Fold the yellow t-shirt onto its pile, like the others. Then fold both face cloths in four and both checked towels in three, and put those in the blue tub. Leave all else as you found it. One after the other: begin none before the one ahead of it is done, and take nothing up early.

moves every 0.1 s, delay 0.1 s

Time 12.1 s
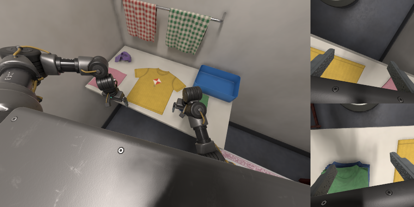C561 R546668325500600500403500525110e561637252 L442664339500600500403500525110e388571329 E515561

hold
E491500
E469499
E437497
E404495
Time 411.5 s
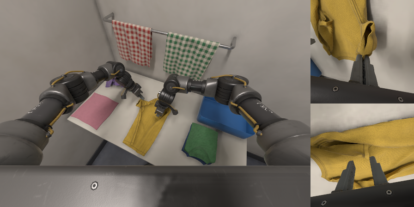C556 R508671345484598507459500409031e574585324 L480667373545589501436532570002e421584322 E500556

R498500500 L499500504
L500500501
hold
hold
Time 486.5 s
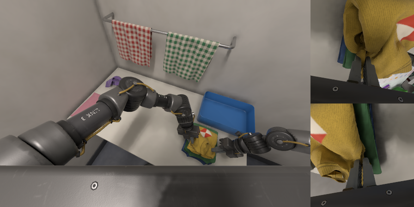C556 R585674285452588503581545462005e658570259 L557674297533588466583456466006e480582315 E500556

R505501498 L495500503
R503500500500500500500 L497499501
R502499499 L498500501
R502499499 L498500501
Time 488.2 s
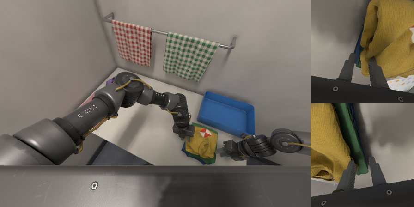C556 R594675281462593503585536461028e659567254 L547675301527593474587465464028e474578318 E500556

R511492495503503498500 L489491505504497499500
R508489497502504499500 L492489504502496499500
R506488498501505500500 L494488504501495499500
R505487500501505501500 L497487504500495499500
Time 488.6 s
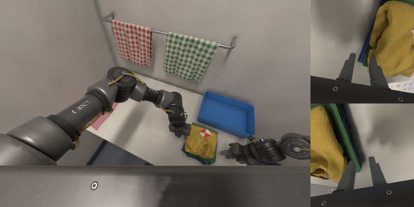C556 R598671279466594508584534458028e661562249 L543671303529593480588465467028e468575322 E500556

R506485501501505500500 L497485504500495499500
R504483502501505500500 L498483504500495499500
R503482502501505501500 L499482504500495499500
R503482502501505501500 L500482504500496499500
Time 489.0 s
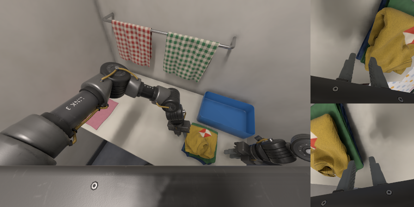C556 R600664280466593512580536452028e662556243 L542664305532593482590464474028e464572324 E500556

R503483503501504500500 L500483504500496499500
R502486503501503500500 L500486503500497499500
R501490502500503500500 L501490503500498500500
R500494501 L501495501500499500500
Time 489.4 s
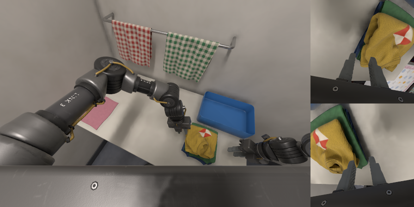C556 R602657281466593516577537448028e663553239 L542657307534593484590463479028e462568326 E500556

hold
hold
hold
R500500500500502501500 L500500500499497500500
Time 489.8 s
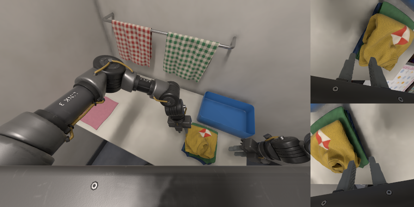C556 R602656281466593515577537447028e663552239 L542657307534593484591463479028e462568326 E500556

R500500500499505502495 L500500501498494501495
R500501501497509502500 L500501501496492501500
R500501501496511503491 L501501501495489501491
R500501502495512504500 L501501501494487501500
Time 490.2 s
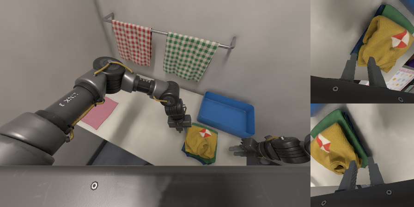C556 R602657282465592516569537437019e663552239 L542657307535592484593463493019e461570325 E500556

R500502502495514504495 L501501501494486501496
R500502502495515504500 L501502501494485502500
R500502502495515504496 L501502502494485502495
R500502502495514504500 L502502502493486501500e498506499
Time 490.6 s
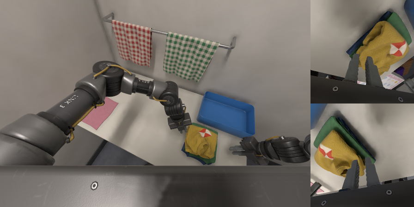C556 R602658283463591517551535421010e663552239 L543658308537592483593466516009e460573325 E500556

R500502502495514504500 L502502501493485501500
R500502502495515504500 L502502501493485501500
R499502502495515504497 L502502501494486501500
R499503502494514505500 L502503501494486502500
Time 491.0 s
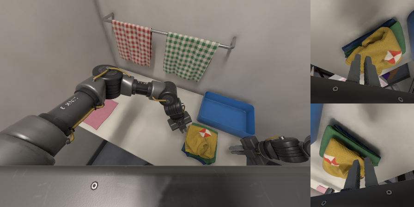C556 R602659283461590518530531410004e663553239 L544659309539590482587470540009e459577324 E500556

R500503502494514505500 L502503501493486502503
R500503502494514504500 L502503501493486502503
R499503502494514504500 L502503501492485501494
R499503502494514505500 L502503501492485501500
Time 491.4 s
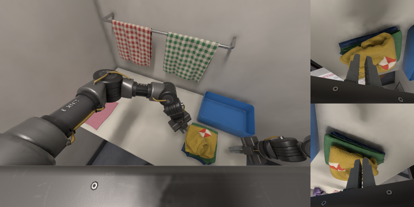C556 R602660284459589518508524403004e662554240 L545660309541589481577478561012e458581323 E500556

R499503502494515505500 L502503501493486502500
R499503503494515504500 L502504501493486502500
R499504503494514504500 L503504501493486502500
R499504503494514505500 L503504501492486502500
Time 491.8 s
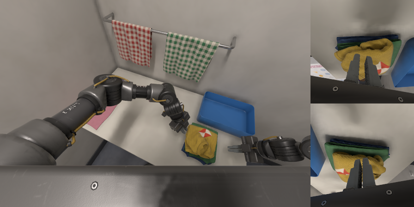C556 R601662286457588520485514402004e662555241 L546662310542588480562488578012e457585321 E500556

R498504502494514505500 L503504501493486502500
R498504502494513504500 L502504501493487501500
R498504502495511503500 L502504500494489501500
R499503502496509503500 L501503500495491501500
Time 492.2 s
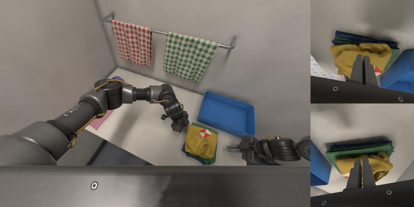C556 R601664287455587520465504406004e662556243 L547663310544587479546498589003e457589320 E500556

R500502501497506502500 L502502500497493501500
R500501500499503501500
hold
hold
